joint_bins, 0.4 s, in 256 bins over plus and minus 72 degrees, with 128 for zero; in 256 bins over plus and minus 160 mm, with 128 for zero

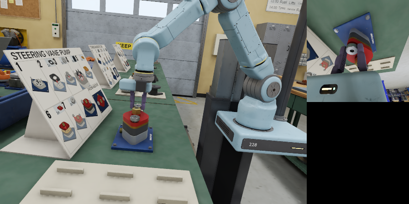R joints 72 35 2 98 -15 54 -76, 235 -497 101, 1 1 -100, 15 99 1, 27. Torso joints 527. Camera 906 -478 312, -96 3 -28, 0 100 9

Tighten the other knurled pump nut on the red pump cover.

110 131 104 125 146 131 201 0 128
